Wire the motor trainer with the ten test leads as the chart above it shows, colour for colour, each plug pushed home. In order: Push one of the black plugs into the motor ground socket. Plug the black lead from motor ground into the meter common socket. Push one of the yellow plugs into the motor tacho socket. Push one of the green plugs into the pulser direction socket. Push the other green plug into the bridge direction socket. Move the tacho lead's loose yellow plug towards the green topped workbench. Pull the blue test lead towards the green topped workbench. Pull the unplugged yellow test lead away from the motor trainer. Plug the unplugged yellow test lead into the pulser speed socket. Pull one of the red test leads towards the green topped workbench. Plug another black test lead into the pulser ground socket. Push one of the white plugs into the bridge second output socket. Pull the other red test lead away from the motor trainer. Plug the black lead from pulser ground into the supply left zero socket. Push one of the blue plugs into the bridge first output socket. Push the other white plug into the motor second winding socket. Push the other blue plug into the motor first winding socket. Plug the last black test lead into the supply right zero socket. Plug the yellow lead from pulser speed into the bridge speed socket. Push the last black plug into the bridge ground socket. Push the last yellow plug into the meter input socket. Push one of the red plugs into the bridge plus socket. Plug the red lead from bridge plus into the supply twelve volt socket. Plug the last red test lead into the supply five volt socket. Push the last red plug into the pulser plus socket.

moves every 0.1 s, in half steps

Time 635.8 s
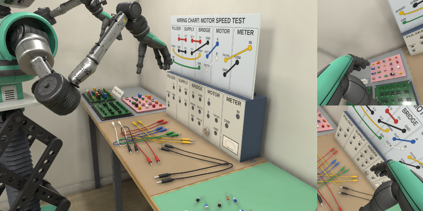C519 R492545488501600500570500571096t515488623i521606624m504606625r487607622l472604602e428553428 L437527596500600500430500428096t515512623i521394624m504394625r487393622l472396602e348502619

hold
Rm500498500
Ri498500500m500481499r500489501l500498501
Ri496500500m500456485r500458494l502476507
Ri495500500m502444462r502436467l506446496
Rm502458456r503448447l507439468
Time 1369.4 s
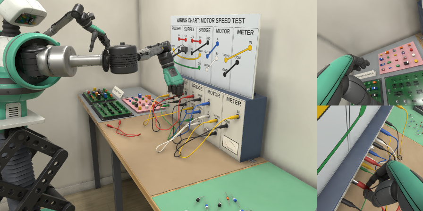C519 R521587549507591541541535416000t516536624i516558625m507545563r490543556l478542551e469536476 L417542621500600500430500428096t515512623i521394624m504394625r487393622l472396602e328533628

R503498499
R504498500
R503498502502502497500
R501500503504504493500
R501502503506506490500
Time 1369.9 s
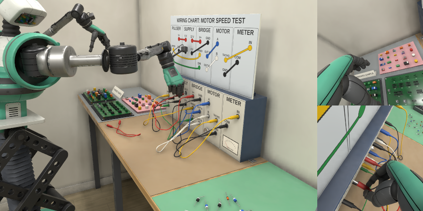C519 R521587549509591541540535415000t515536624i516557625m507545563r490543556l478542551e469536476 L417542621500600500430500428096t515512623i521394624m504394625r487393622l472396602e328533628

R501504503506508490500
hold
Rt502509497
R501500503
hold
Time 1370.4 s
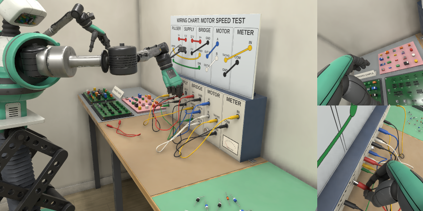C519 R521588549515589543539535415000t514536624i516557625m507545563r490543556l478542551e468536475 L417542621500600500430500428096t515512623i521394624m504394625r487393622l472396602e328533628

Rt502508498i501491497
Rt502506499i501494498
Rt503504499i501495499m500500501r500500501l500500501
R502500504t502503499i500496499m500499502r500499502
R505502503t502502499i501497499m500499503r500499503l501499502
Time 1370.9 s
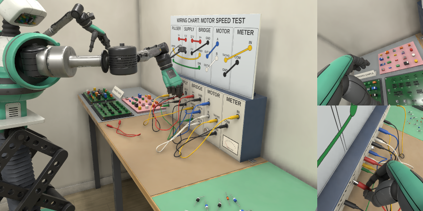C519 R521588550515589543539535415001t515536624i516558625m507545564r490543557l478542552e469536475 L417542620500600500430500428096t515512623i521394624m504394625r487393622l472396602e328533628

R507502504i500497499m500499504r500499503l501499503
R507500504t501502500r500499503l501499503
Rt501502500i500498500m499500503r500499503
R502500504m499500503l500499502
Rr500499502
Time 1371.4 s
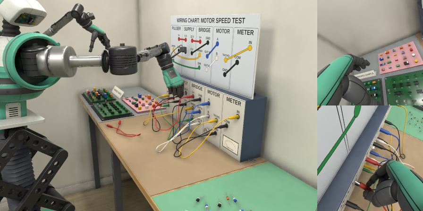C519 R522588550515589543539535415001t515535624i516559626m506544569r490541561l479540555e469537476 L417542621500600500430500428096t515512623i521394624m504394625r487393622l472396602e328533628

Rt501501500m500500502
R502500501t501503499i501495498l500500501
R500496500498502503500t502512496i502486495
R501494498496502507500t503522491i504478490m500500498r500501498l501501499
R503490499495504509500t504527488i505473487m500500497r500500497l501501498
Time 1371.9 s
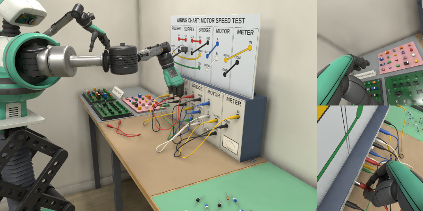C519 R523588550512590541537535414000t515537624i518557625m506544570r490541562l479540556e469536477 L417542621500600500430500428096t515512623i521394624m504394625r487393622l472396602e328533628

R503490499496504507500m500500497r500500497
R504490500499502506500i503472486m500500497r500500497l500500498
R506494501500502504500t504525489i504473486m500500497l500500498
R510496503m500500497r500501497
R510496506m500500497l500501498
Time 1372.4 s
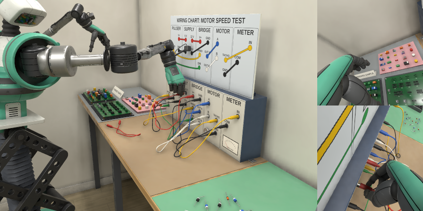C519 R524586550509591540534535412000t514537624i516557625m506544565r491541558l479541553e469536480 L417542620500600500430500428096t515512623i521394624m504394625r487393622l472396602e328533628

R511496504500500500500
R509498505m500501498r499501499l500501498
R505500503e498492503
R501502503
R501502503
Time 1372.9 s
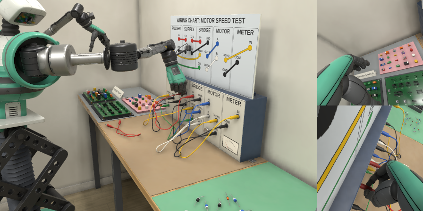C519 R524586551509591540533535412000t514537624i516557625m506545563r490542556l478542551e468535482 L417542620500600500430500428096t515512623i521394624m504394625r487393622l472396602e328533628

hold
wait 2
Rt503513496i502486495
R500502500500498500500t500499500i500499500
R495502497501494498500i500501500
R487502495501488498500t500499500i500501500
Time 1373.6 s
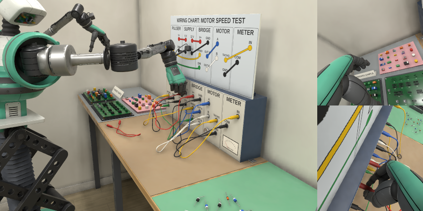C519 R524586550509591540536535414002t514535624i516559626m506545563r490542556l478542551e468535481 L417542621500600500430500428096t515512623i521394624m504394625r487393622l472396602e328533628

R484502492499486497500t500499500i500501500
R483500490500486496500
R485498491502488497500i500500499
R488498493501492498500
R495500497500496500500t500499500i500501500m500499505r500499502l500498504
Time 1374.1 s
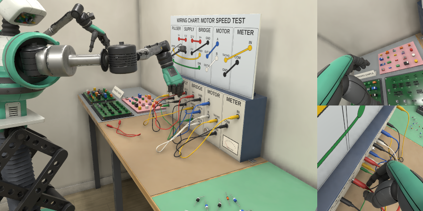C519 R520586549507591542545534418003t514534624i516559625m506545563r490542556l478542551e468535474 L417542621500600500430500428096t515512623i521394624m504394625r487393622l472396602e328533628

Rm500499504r500498506l500499503
Rm500499508r500500505l501498506
Rt501499500m500500504r500499503l501499504
Rt501502500i500497500m500500507r500500505l501499505
R498498499t501504500i500495500
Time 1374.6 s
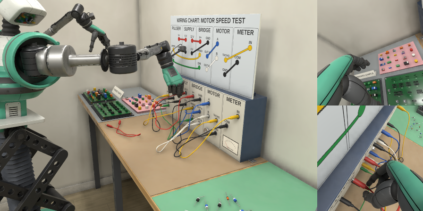C519 R520587549507591542545534418002t515534624i516559626m506543572r490540564l479539558e468535474 L417542621500600500430500428096t515512623i521394624m504394625r487393622l472396602e328533628

Ri500495500
R500498500t500504500i500495500r500500501
Rt500504500i501494500
R500498500t500499500i501498499
Rt501510496i502488495m500500498r500500499l500500499
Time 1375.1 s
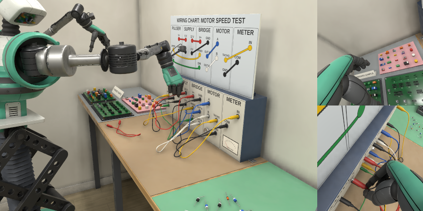C519 R520586548507591541545534418000t515537625i516555626m506544574r490540566l479539560e468535474 L417542621500600500430500428096t515512623i521394624m504394625r487393622l472396602e328533628

Rt502523491i504476489m500500497r500500497l500500497
Rt503530487i505470485m500500497l501500497
Ri506471486m500500497r500500497
R502498501m500500497r500500497l501501497
R505498503m500500497
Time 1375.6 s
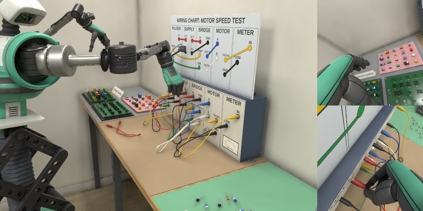C519 R520586548506591541545534418000t515539624i516554626m506544569r490540561l479540555e468535474 L417542620500600500430500428096t515512623i521394624m504394625r487393622l472396602e328533628

R508498507i506471485m500500497r500500497
R513496510m500500497r500501497l500500498
R516496512
R518496513m500500497r500501497l500500498
R520496514
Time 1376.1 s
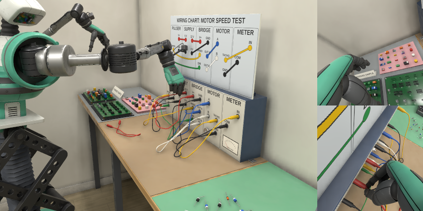C519 R522586549506591541545534417000t513539624i516554626m506544565r490541557l479540552e468535476 L417542620500600500430501428096t515512623i521394624m504394625r487393622l472396602e328533628

R514498515
R514496515m500501498r500501499l500501499
hold
hold
hold
R506498506t506523489i506471486
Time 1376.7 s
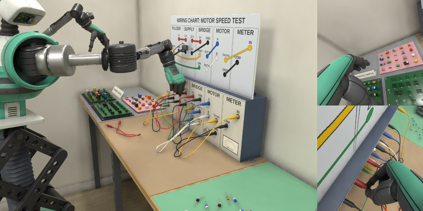C519 R522586550506591540545534417000t512540623i516556626m506545563r490542556l478541551e468535478 L417542620500600500430501428096t515512623i521394624m504394625r487393622l472396602e328533628

R499498502t505511495i503485493m500499505r500498502l501499502
R496500500t503496500i500501498m500499509r500498507l501498506
R495498497t502491501i499507499m500499506r500499505l500499505
R490494494t502490501i499508499r500500504l500499503
R487488490i499507500m500500502r500500502l500500502
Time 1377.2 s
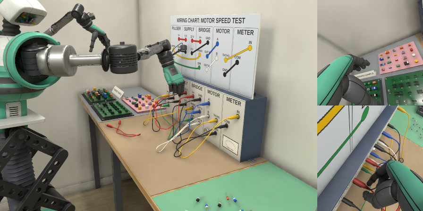C519 R521586549507591541545534418004t515533624i516561625m507544570r490541562l478539556e469535475 L418542621500600500430500428096t515512623i521394624m504394625r487393622l472396602e328533628

R488480486t500498500i499503500
R485474482i500500501r500500502l500500502
R473472479500496500500m500500502r500500502l500500502
R460476481497488501500
R452490490496478500500r500500502
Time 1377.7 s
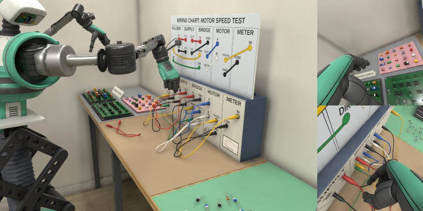C519 R515580545505591541548534419008t515531624i515564626m507544573r490540565l478539559e468534468 L418542621500600500430500428096t515512623i521394624m504394625r487393622l472396602e328533628

R451508504493466500500e496496479
R453528516491456499500e498502487
R453538523489450498500e500506493
R450546526490448497500e500510493
R447542527491448495500
